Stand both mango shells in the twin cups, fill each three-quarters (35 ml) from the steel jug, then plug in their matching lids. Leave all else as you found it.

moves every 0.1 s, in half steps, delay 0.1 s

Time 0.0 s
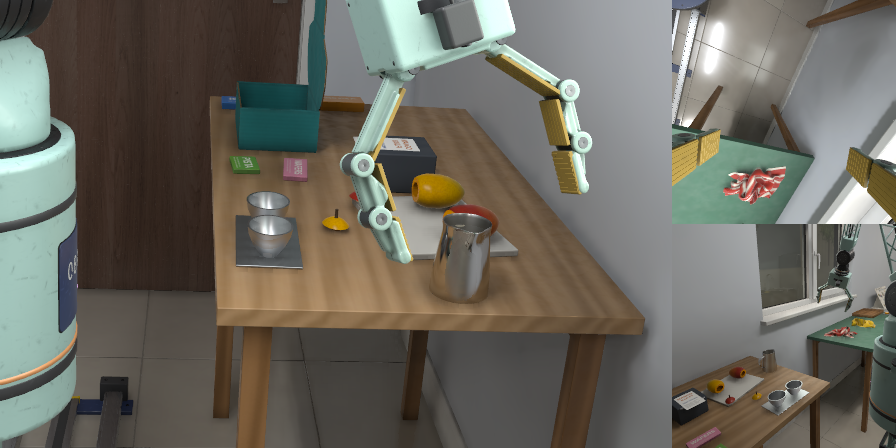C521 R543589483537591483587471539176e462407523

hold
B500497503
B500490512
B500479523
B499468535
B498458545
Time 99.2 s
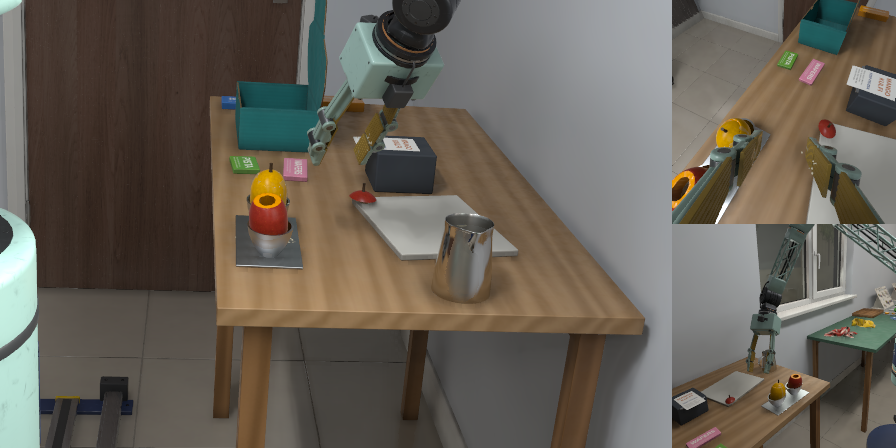C521 R513626661470582549588505547069e495455571

R565528589501464493497
R555530582498468490500
R542530570498476487500
R528526554501486487500
R517520541503494491500
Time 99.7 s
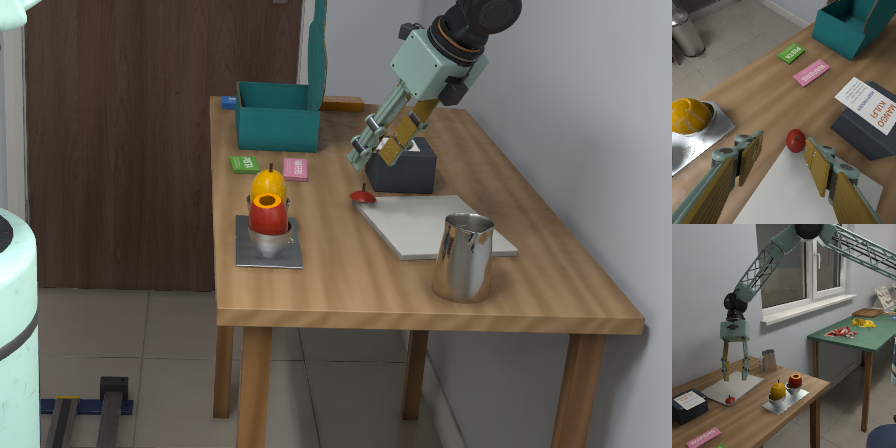C521 R527633682461586534570504571066e503480585

R508516527505500494500
R503512517
hold
hold
hold
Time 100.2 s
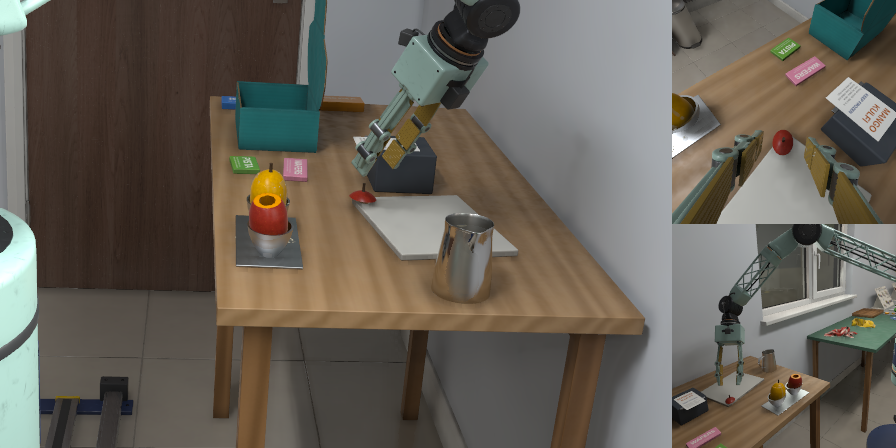C521 R529636687463586535569501572066e503486589

R499502501500500500495
R495520506
R489538512500500500490
R484550517
R481552518501500499497
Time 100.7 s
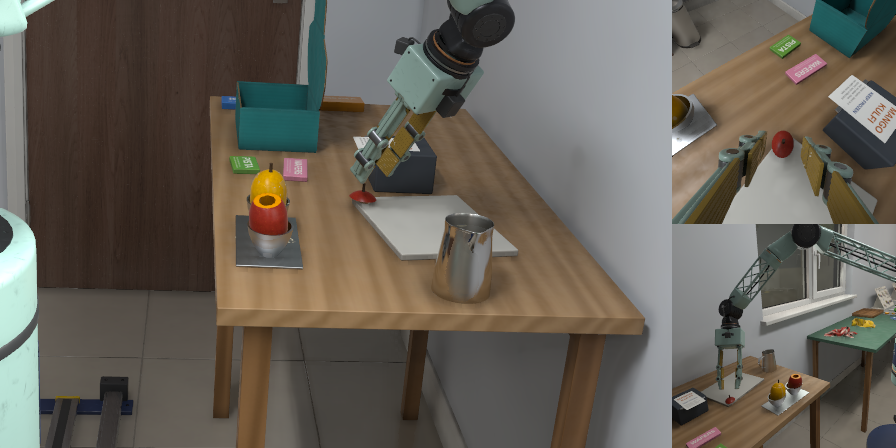C521 R527641689463586535569501572055e503489590

R482542516
R486530512
R493520507
R496514504
hold
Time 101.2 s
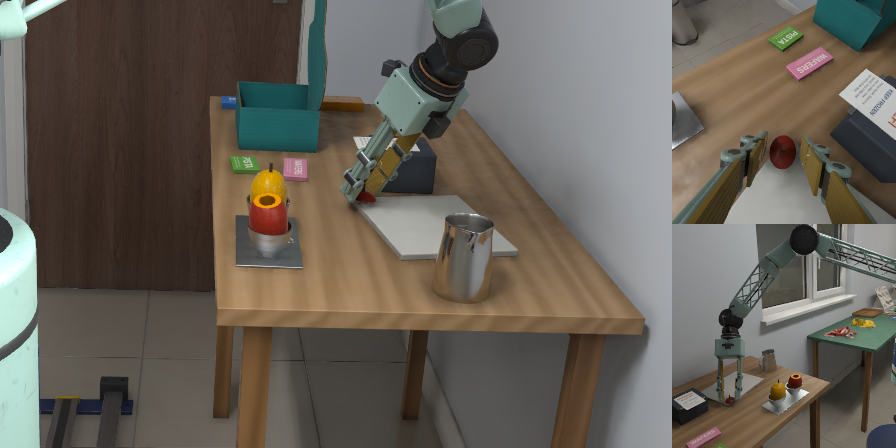C521 R524650692463586535569500572052e502496595

R499500501
hold
R500500500500500500486
hold
hold
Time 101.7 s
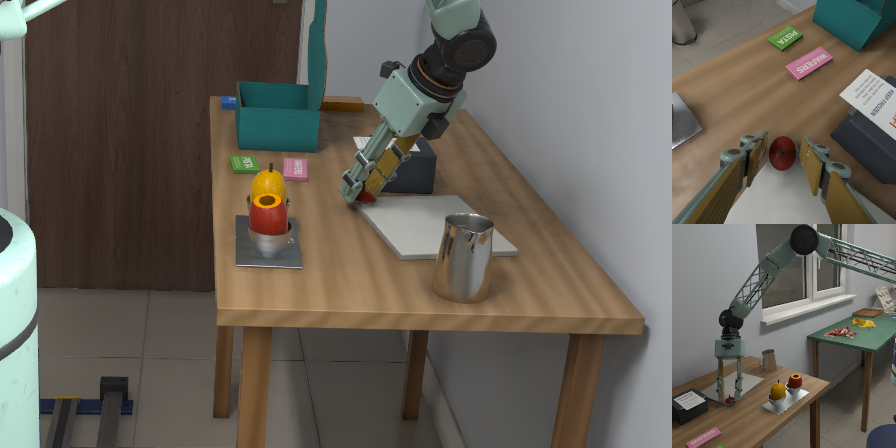C521 R524651692463586535569500572052e502496595

hold
hold
hold
hold
hold
